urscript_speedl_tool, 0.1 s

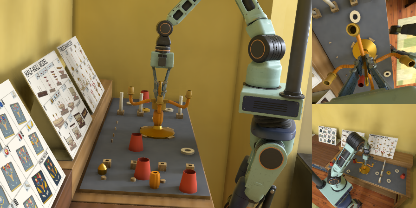R 43 443 1823, -1 100 -7, 100 1 0, 13. Base. Camera 1418, 2 26 97, 100 -6 0

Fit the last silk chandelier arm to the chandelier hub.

speedl(in_tool([0.000, 0.000, 0.000, 0.00, 0.00, 0.00]), a=5)
rq_move(200)
set_base([0.000, 0.000, 0.00])
